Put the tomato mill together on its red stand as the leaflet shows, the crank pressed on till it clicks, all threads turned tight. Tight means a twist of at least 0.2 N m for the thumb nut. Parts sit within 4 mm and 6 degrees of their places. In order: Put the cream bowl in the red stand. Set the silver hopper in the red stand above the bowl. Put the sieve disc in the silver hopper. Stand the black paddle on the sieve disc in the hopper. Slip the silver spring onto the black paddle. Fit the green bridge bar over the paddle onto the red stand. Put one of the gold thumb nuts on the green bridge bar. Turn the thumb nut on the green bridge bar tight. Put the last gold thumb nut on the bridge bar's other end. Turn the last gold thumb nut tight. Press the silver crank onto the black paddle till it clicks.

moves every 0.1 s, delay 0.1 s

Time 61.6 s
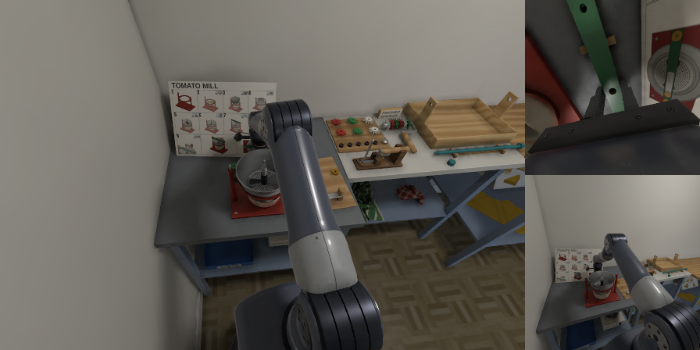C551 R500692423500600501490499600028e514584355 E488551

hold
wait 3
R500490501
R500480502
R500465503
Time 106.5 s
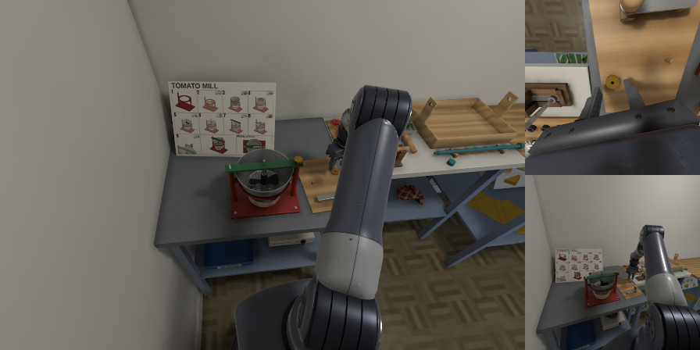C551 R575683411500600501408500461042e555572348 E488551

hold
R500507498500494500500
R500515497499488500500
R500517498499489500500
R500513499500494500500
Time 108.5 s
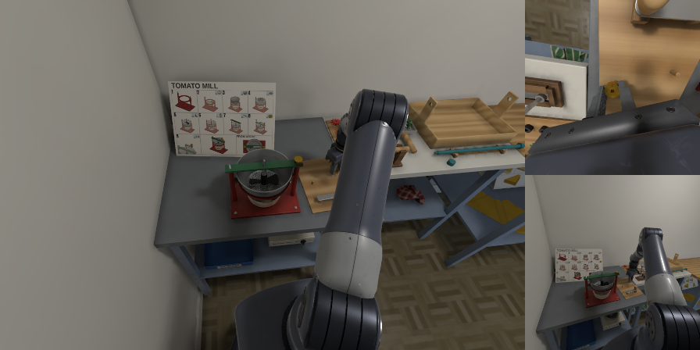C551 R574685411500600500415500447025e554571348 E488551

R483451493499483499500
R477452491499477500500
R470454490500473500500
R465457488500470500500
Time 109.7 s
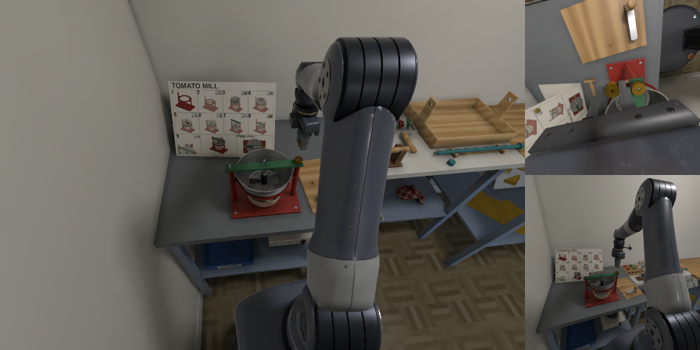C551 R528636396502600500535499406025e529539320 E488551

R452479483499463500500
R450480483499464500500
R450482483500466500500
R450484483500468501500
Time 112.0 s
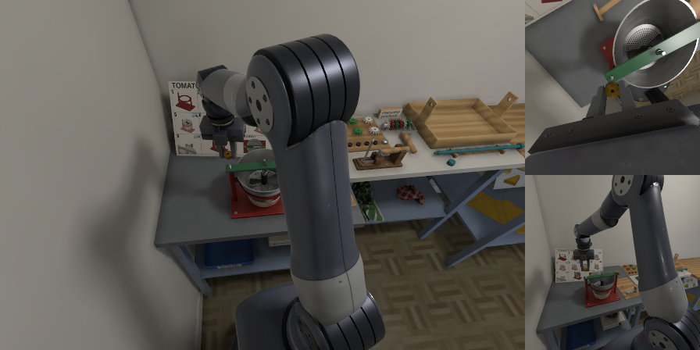C551 R477633380502600501599499488025e511537312 E488551

R501516500
R501516500499500501500
R501513499
R501508500
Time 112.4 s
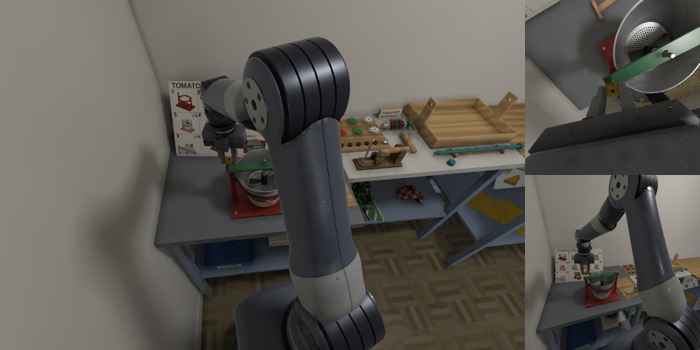C551 R477640380501600500599499488025e510539315 E488551

R501506499
R501505499
hold
hold
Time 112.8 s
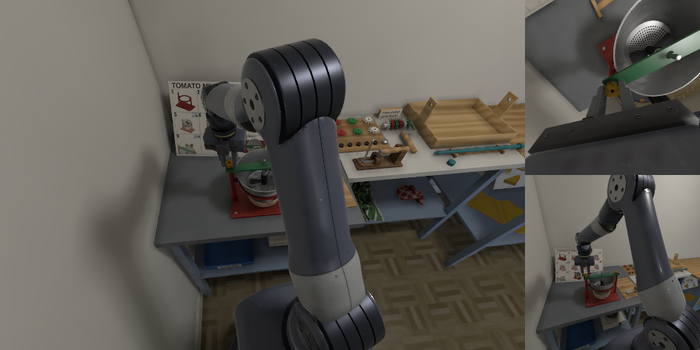C551 R477642380501600500599499488025e509540316 E488551

hold
R501503499500500500504
R501506499500504500500
R501505500501525500500
R501502500501547500500
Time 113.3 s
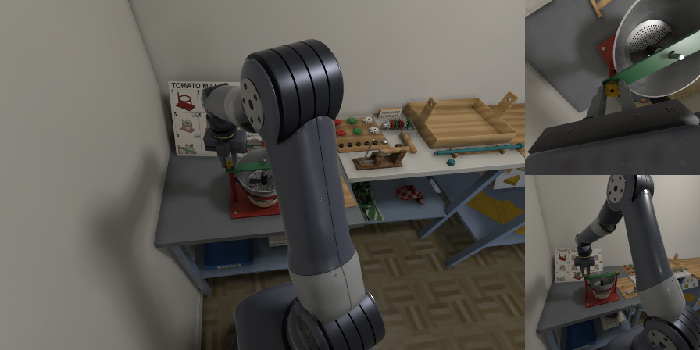C551 R477643380501600500598499481025e509540317 E488551

R501502500501557500500
R502502500500560500500
R502502500501560500500
R502502499501560500500
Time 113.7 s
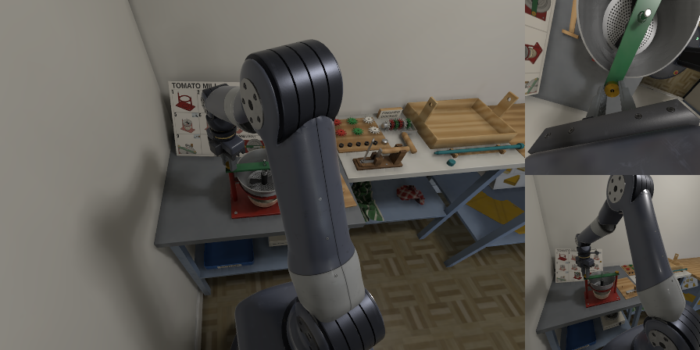C551 R477643380501600500552500414024e509540317 E488551

R502502499501561500500
R502502499500561500500
R502502499500559501500
R502502499501560501500
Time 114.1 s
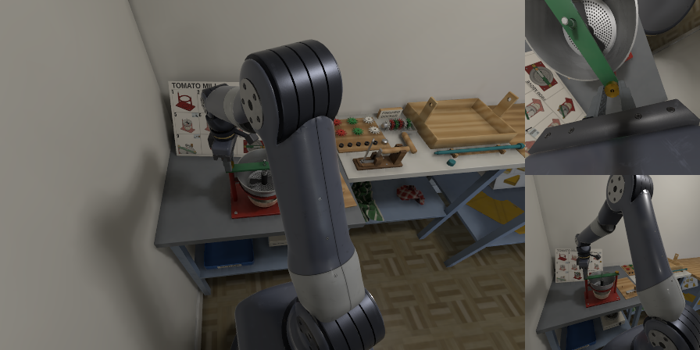C551 R477644380501600500465501406024e509540317 E488551

R502502498501559500500
R502502498500559500500
R502502498500560500500
R502502498500560500500
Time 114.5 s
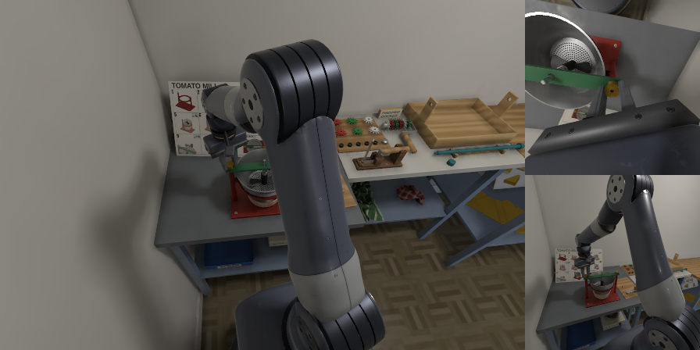C551 R477644380501600501405501467024e509540317 E488551

R501502498500561500500
R501502498501559500500
R501502498501559500500
R501502498501560500500
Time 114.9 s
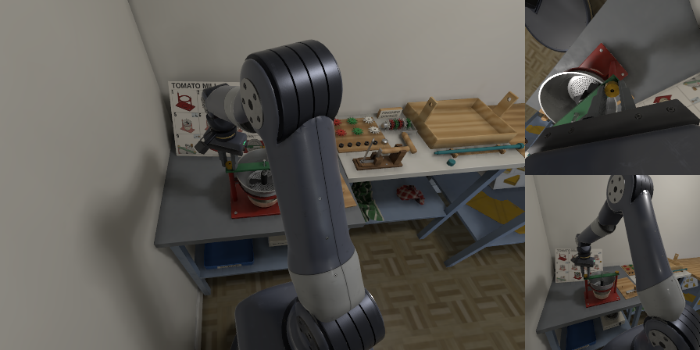C551 R477644380501600501416501554024e509540317 E488551

R501502498500560501500
R500502498501560501500
R500502498501559500500
R500502499501560501500
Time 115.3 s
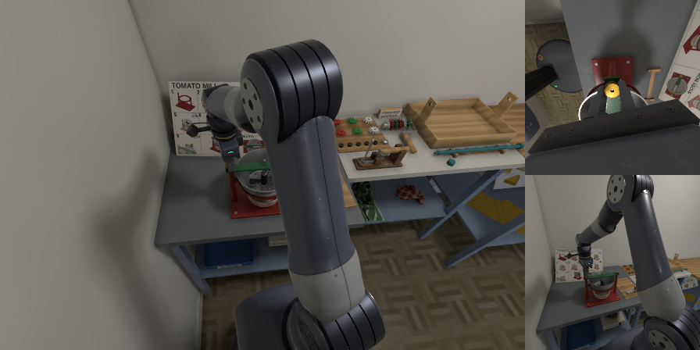C551 R477644380501600501489499599024e509540317 E488551

R500502499501560501500
R500502499501557500510
R500502499500535500500
R501501499500513500500
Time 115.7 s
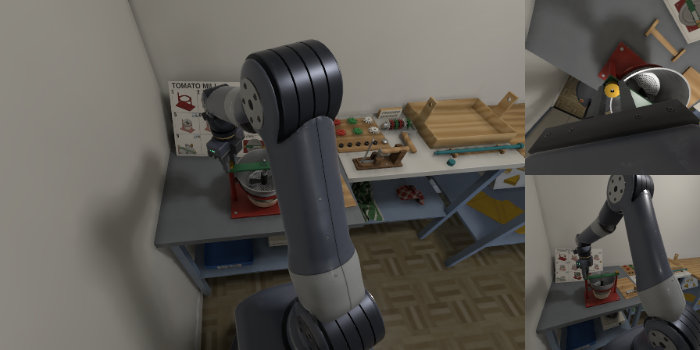C551 R477644380501600500566499575033e508540317 E488551

hold
R501499500
hold
hold
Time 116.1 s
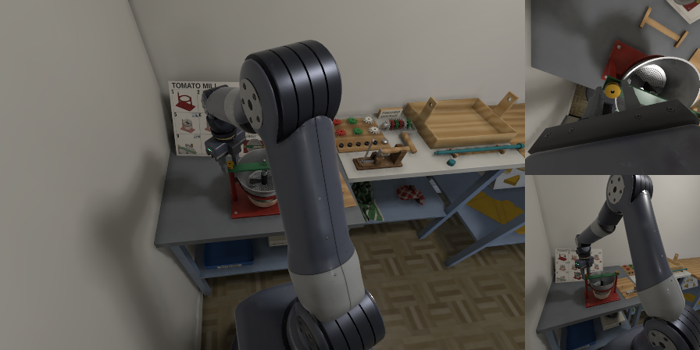C551 R477644380501600500569499572034e509540317 E488551

R501498499500476500500
R501497499500451500500
R501498499500442500500
R501499499500441500500
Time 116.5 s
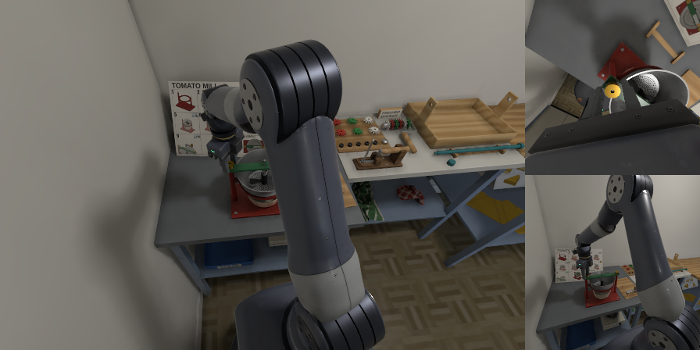C551 R477644380501600501529499596034e509540317 E488551

R501499499499441500500
R500499499499441500500
R501500500499443500500
R501500500500441500500
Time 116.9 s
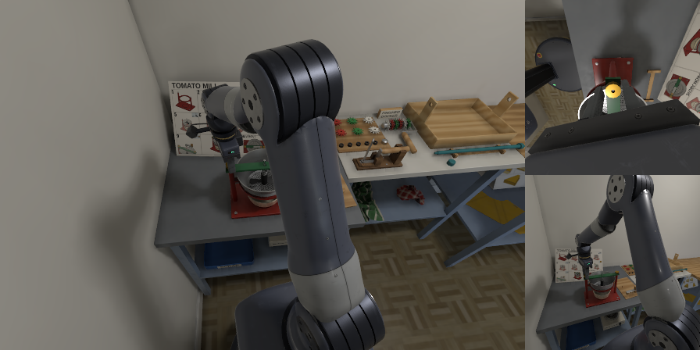C551 R477644380501600501445500584034e509540317 E488551

R501499500500441500500
R501499499499441500500
R501499499499441500500
R501500499500442500500
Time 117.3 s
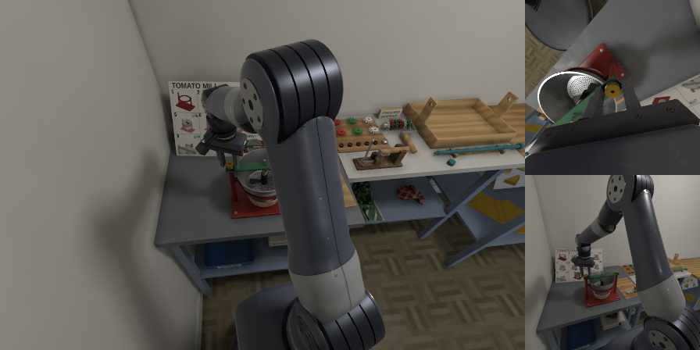C551 R477644380501600500401501510034e509540317 E488551

R501499499500441500500
R501499499500441500500
R501499500500441500500
R501500500500441499500
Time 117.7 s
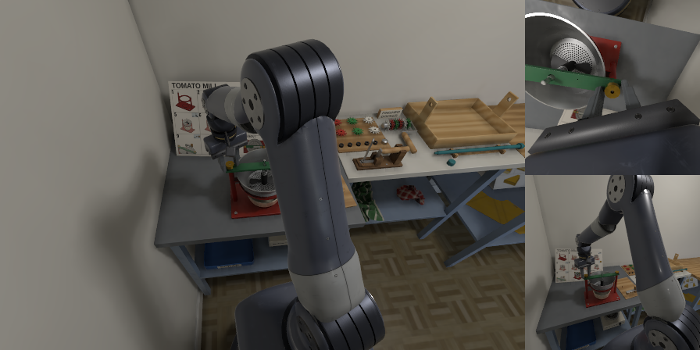C551 R477644380501600501430501429034e509540316 E488551

R500500500500442499500
R500499499499441500500
R501499499499441500500
R502499499500442500500
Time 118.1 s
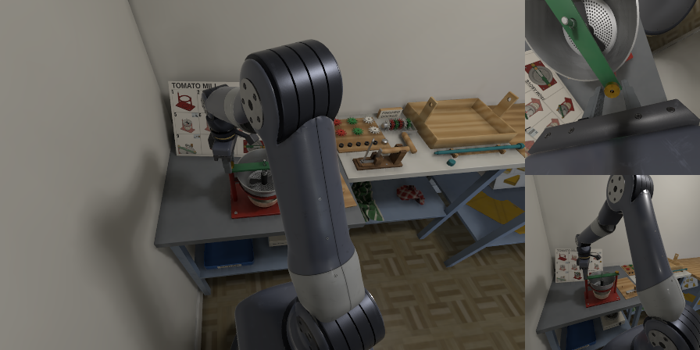C551 R477644380501600500510500401034e509540317 E488551

R501500499500442500500
R501499499500441500500
R501499500500441499500
R501499500500440499500
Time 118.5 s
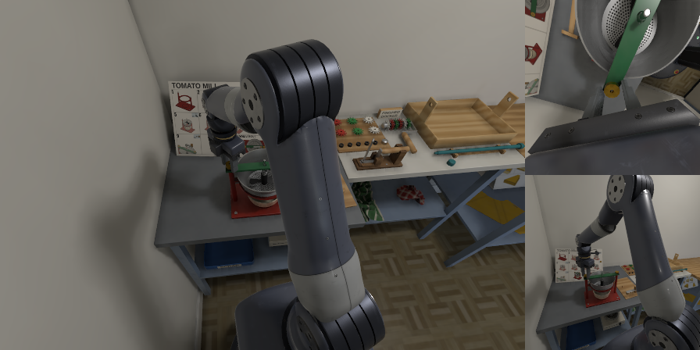C551 R477644380501600501583500445034e509540316 E488551

R501500499499442500500
R501500499499446500493
R501499499500467500500
R501499499500493500493
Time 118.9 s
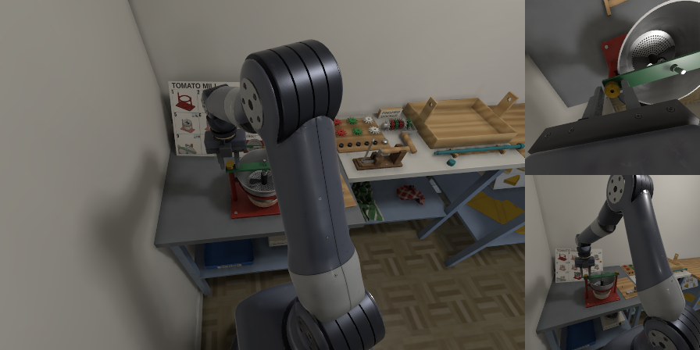C551 R477644380501600500597499522027e509540317 E488551

R501499499500523500493
R501499500501547500500
R501500500501558501493
R501500500501558501500
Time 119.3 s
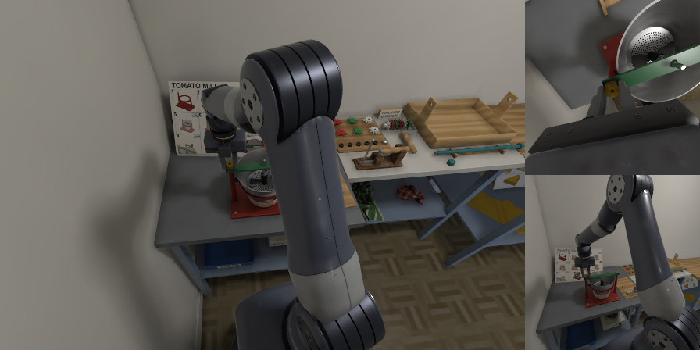C551 R477644380501600501598499480025e509540317 E488551

R501500500501559500500
R501500499501560500500
R501500499501559500500
R502500499501559500500
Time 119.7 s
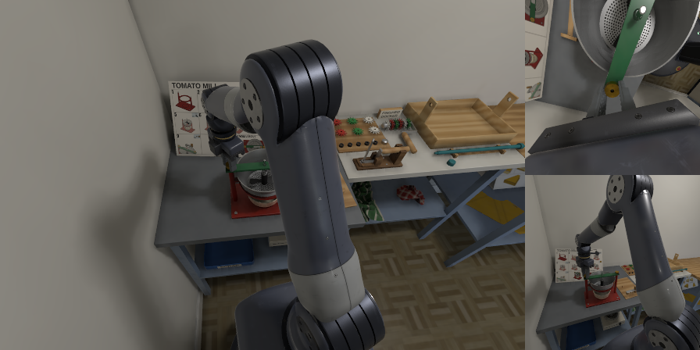C551 R477644380501600501546500411024e509540317 E488551

R502500499501559500500
R502500499501559500500
R502500499501559501500
R502500498501558500500
